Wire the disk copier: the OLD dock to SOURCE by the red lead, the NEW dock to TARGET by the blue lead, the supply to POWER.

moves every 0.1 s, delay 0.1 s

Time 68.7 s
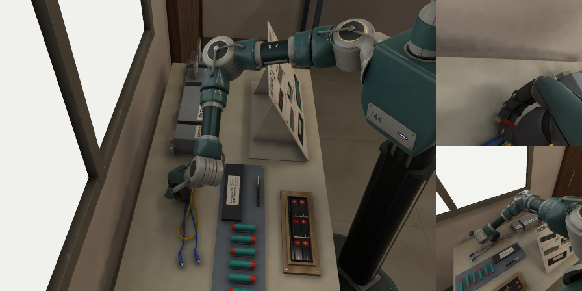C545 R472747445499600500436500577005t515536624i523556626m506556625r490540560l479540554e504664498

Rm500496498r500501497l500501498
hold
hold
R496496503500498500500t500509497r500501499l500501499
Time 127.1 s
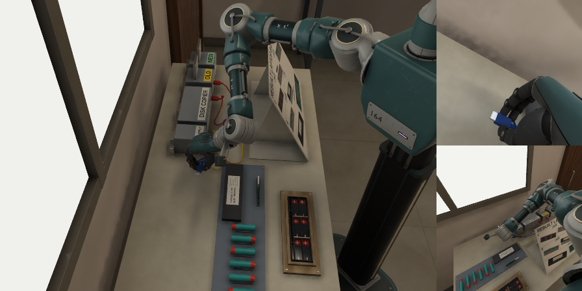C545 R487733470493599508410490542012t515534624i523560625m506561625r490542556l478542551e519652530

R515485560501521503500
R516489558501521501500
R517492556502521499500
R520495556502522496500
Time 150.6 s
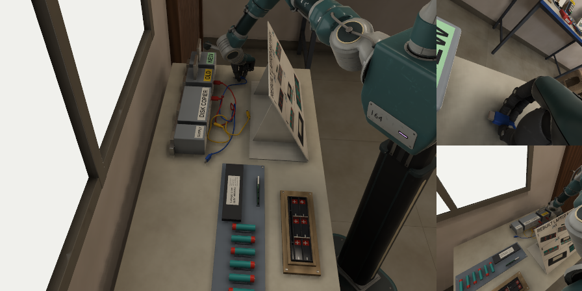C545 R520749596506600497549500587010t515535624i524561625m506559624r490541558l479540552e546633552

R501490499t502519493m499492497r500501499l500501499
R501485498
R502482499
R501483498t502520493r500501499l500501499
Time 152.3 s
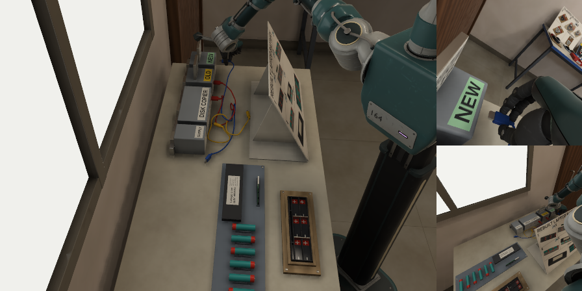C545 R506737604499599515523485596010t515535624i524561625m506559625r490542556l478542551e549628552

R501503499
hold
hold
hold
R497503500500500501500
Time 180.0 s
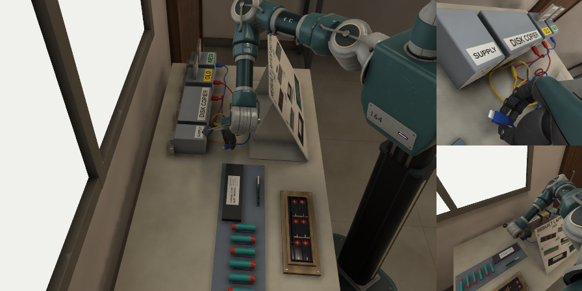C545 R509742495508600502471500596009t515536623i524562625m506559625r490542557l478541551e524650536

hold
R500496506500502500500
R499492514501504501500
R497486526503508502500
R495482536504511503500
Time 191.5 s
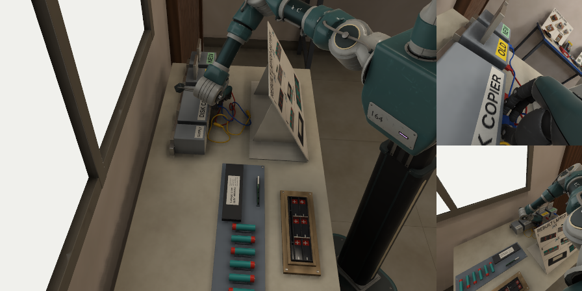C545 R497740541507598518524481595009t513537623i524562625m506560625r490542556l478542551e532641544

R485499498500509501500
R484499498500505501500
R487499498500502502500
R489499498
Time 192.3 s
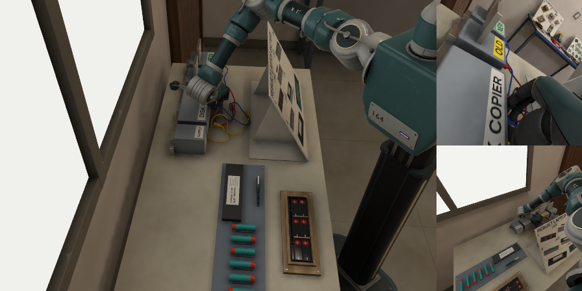C545 R496741541509598517531481593009t512538623i524562626m506561625r490542556l478542551e531641543

R507499499500489501500
R507499499500493501500
R506499499500496500500
hold
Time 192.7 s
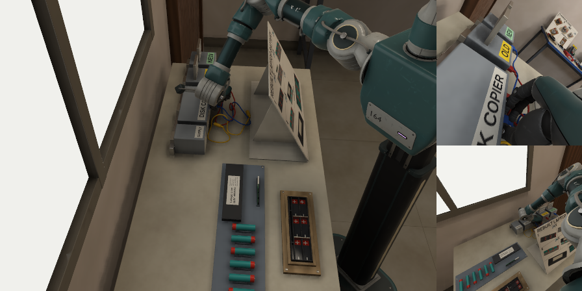C545 R497741541505598518518481597009t516537623i524563626m506559625r490542556l478542551e533639544

hold
R502499500500500500500 B500500500
R502499500
hold
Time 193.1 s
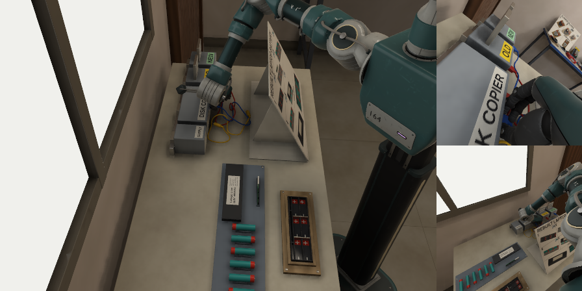C545 R497741541505598518517482597009t516537623i524563626m506558625r490542556l478542551e533639545

hold
R501499500
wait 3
Ri498488496m500490496r500501500
Rt501515495i498490497m500492497r500501501l500499501
Rt500505498i499496498m500499499r500499502
Rt499494500i499502499m500506500r500498505l501497505
Rt499491501i499503500m500508501r500498508l501498508
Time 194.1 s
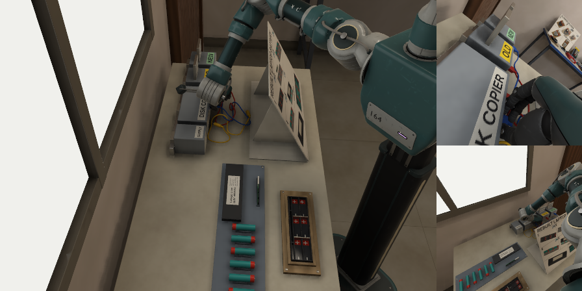C545 R497741541505598518517481597010t516536624i524563625m506559625r490542557l478541552e533639544

Rt499490501i499503500m500508501r500499507
Rt500495501i500502500
Rm500501500r500500502
hold
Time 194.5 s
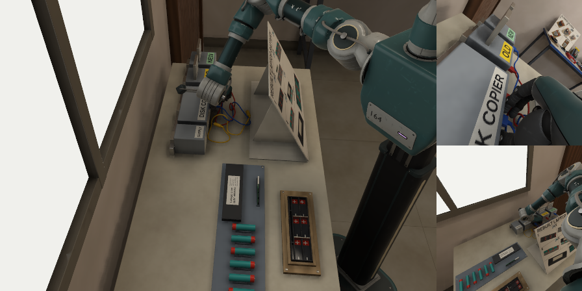C545 R497740541505598518517481597025t515527625i524567625m506567625r490540565l479539559e533639544

R503495499
R505487500501501500500
R506479500
R505474500
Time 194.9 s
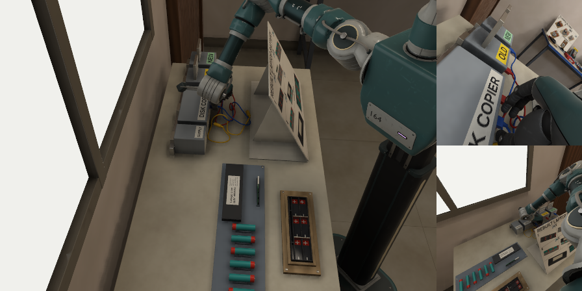C545 R498736541505598519518481596025t515527625i524567625m506567625r490540566l479539559e535637546

R503476500
R502481500
R501489499
R501495499
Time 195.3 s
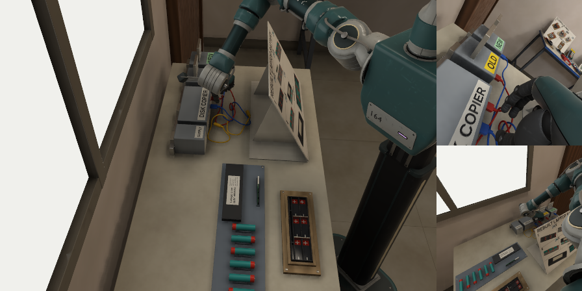C545 R499728541505598519518481596025t515527625i524567625m506567625r490540566l479539559e538632548

hold
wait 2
Rt500495501i500506502m499495497
Rt499483502i497520503m499483484
Rt500470500i495530500m499477466
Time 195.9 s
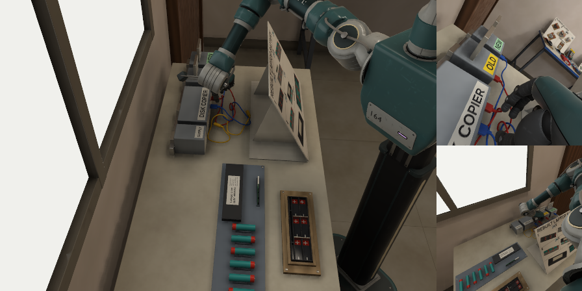C545 R499728541505598519518481596032t515521626i523575628m506559620r490540566l479539559e538632548

Rt500468497i495530496m500485462
Rt501477497i494519496m500496471
Rm501499486
Rm501498493
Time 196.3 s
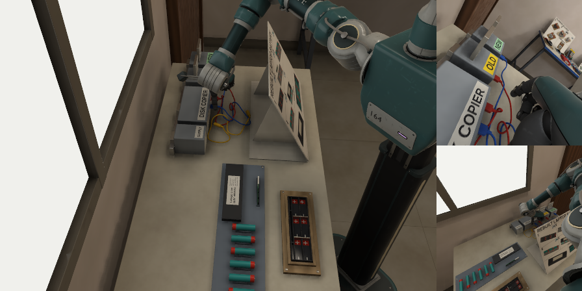C545 R499728541505598519518481596072t515488623i516606624m505544579r490540566l479539559e538632548

Rm501499495
hold
R502500499499501500500t500507502i500497501
R504502497498506501500t500513502i500492502
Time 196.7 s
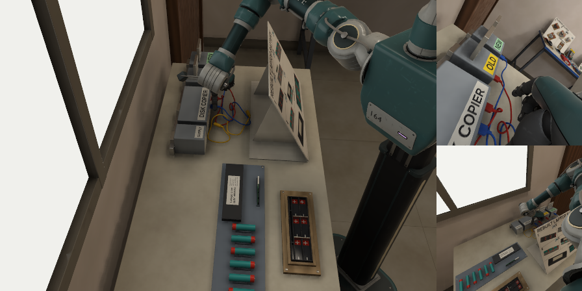C545 R499728541505598518518481596070t515489623i515605624m506543574r490540566l479539559e538632548

R507506495498513502500t500514501i500487501
R510510491497521504500i500486497
R513512488496526504500i500489493
R514512486495530505500i500489485
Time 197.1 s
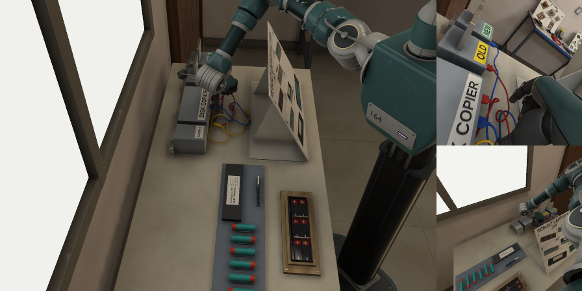C545 R502732538505599512544487589046t516505626i515587622m506543574r490540566l479539559e537634547

R515511485496531504500t500487498i501489486
R515510485496531504500i501490490
R515510484497531504500i501490496
R515509483497532503500i501490499
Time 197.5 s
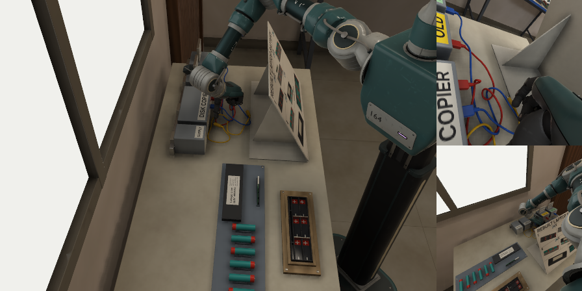C545 R508737532502600505579495562051t515492624i517573608m506543574r490540566l479539559e536636546

R515508481497532502500t500501500i501494500
R514508481498532502500t499509501i500499499m500500499r500500499
R514508481498531502500t499503500i500498500m500501500r500499500
R514508481498529502500t500506500i501496501r500500501
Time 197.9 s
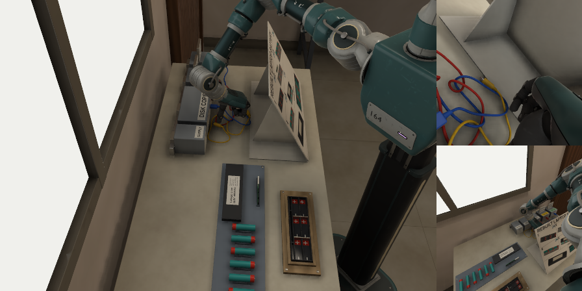C545 R513741524501600501598499521043t515497625i517567607m506543573r490540566l479539559e535636546

R513508483499526501500t500507499i500496501m500500501r500500501
R509509487499520500500t500510495i500497500
R506508491499513500500t500508492
R503505496t500511485
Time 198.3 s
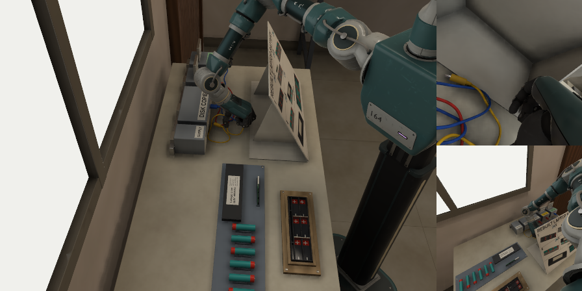C545 R517744519500600500600500493033t515506622i518563608m507543574r490540566l479539559e536636546

Rt501512486
Rt501511490
Rt501509496
Rt501509499
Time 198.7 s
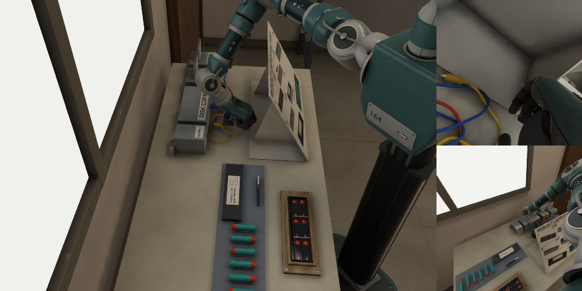C545 R517745518500600500600500490017t516521607i518563608m507543574r490540566l479539559e535636546

Rt501508500i500499500
Rt500503499i501494498m500500498r500500498l500500499
Rt501500500i500499500m499500500r500500499l500500501
Rt501503500
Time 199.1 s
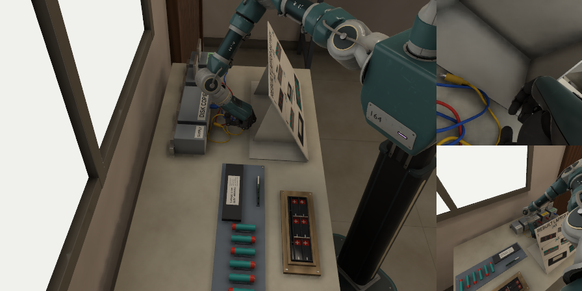C545 R517745518500600500600500490009t517528606i518560607m506543573r490540565l479539559e535636546

R502501500501501500500m500500501r500500501l500500501
R503502501501503500500i500499500
R504503503500504500500t500502499i501497499m500500499r500500499l501500499
R503504503500504501500t500501500i500501500m500501500r499500500
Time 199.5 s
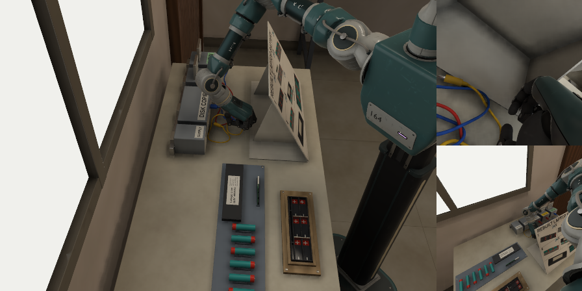C545 R518746519500600500599500487006t518531606i518560607m506543574r490540566l479539560e535636546

R503504503500504501500i500501500r500500501
R504504503500504500500m500500501r500500501
R504504503500504500500
R503505502500503500500
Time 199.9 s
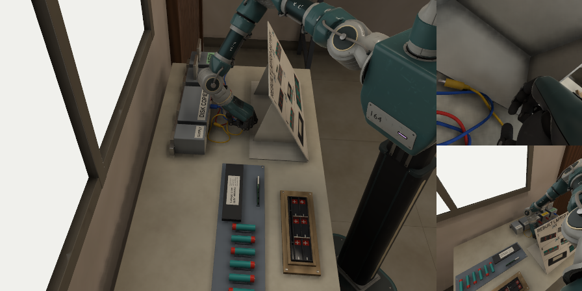C545 R519748520500600500598500481006t518532606i518562608m506544574r490540566l479539559e536636546

R503505501500503500500
R502505501
R502505501500502500500
R502505501500502500500
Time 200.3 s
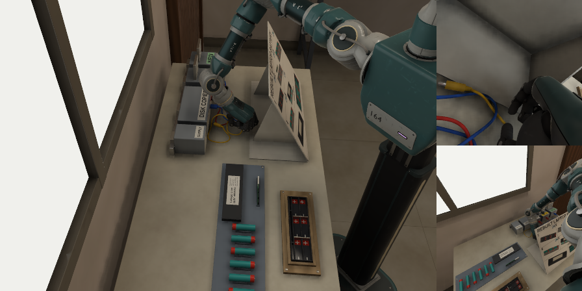C545 R519750521500600500598500478006t518532606i518562608m506543575r490540566l479539559e535637546

R502505501
R502505501
R502505500
R501505499
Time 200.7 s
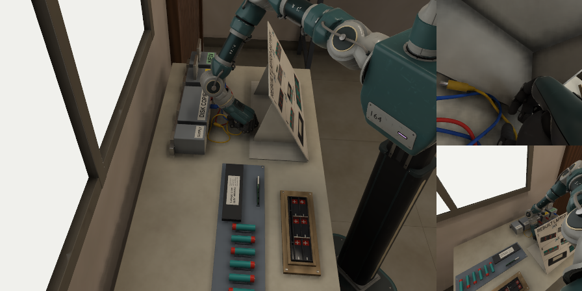C545 R520752521500600500597500477006t518532606i518562608m506543575r490540566l479539559e534638545

R501504499
R501504499
R501504500
R501504500
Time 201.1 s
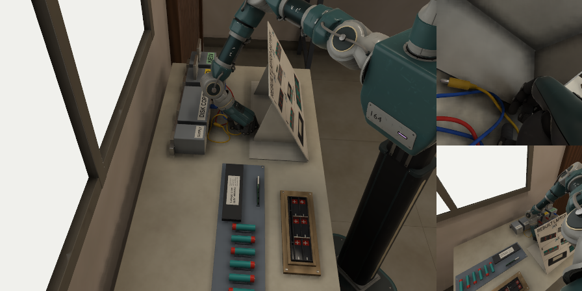C545 R520754521500600500597500477006t518532606i518561607m506543575r490540566l479539559e533639545

R501499499
hold
Ri499501501
hold
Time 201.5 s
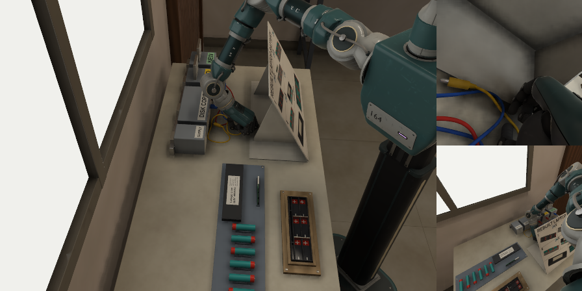C545 R520754521500600500597500477006t518532606i518562608m506543574r490540566l479539559e534639545

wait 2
R501500500
Rt500503500i500497500
R501501500t500505500i501495500
hold
Ri501495500
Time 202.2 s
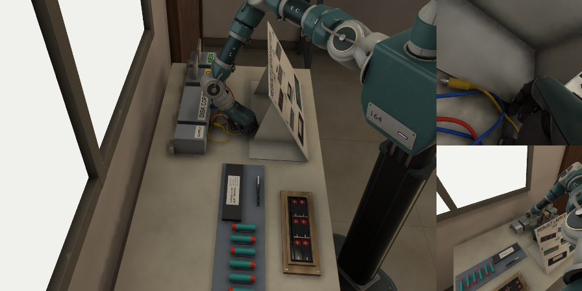C545 R520754521500600500597500477001t518535606i518559608m506543574r490540566l479539559e534639545

Ri501495500
Rt499501500i500495500
Rt500502500i500495500
R500501500500501501500t500503500i500495499
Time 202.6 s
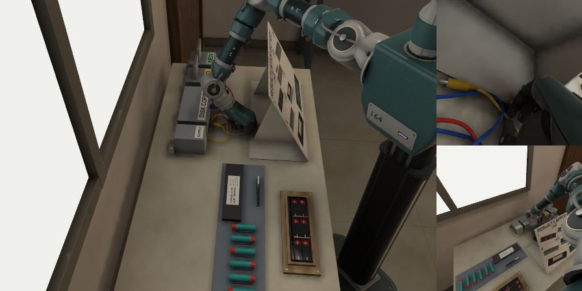C545 R520754521501600500597499477000t517537607i519555608m506543574r490540566l479539559e534639545

Rt500504500i501495499
Rt500505500i501495499
hold
Rt500503498i500497498m500500499r500500499
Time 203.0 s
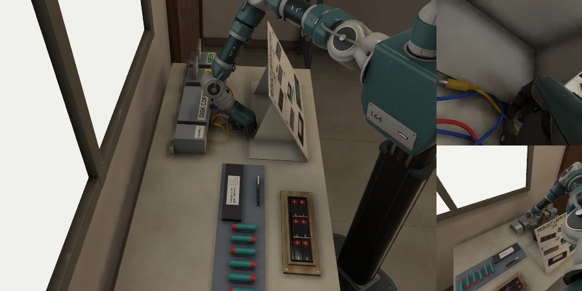C545 R520754521500600500597500476000t518539608i519553609m506543574r490540566l479539559e534639545

Rt501506496i501493496m500500497r500500497l500500498
Rt501508495i502491495
R500501499m500500497r500500497l501500497
R500499499m500500497r500500497
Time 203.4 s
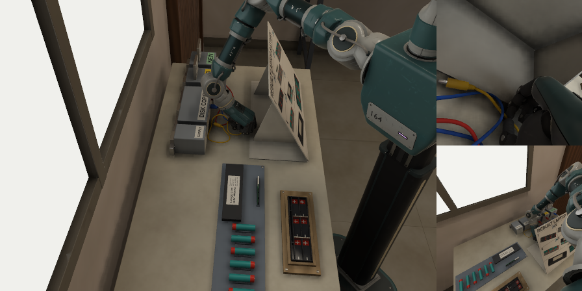C545 R520754521500600500597500476000t519539607i523552608m506543571r490540563l479539557e534639545

R501496500m500500497r500500497l501500498
R501494500m500500497r500500497l500500498
R501494499m500500497r500500497l500500498
R501496499m500500497l500500498
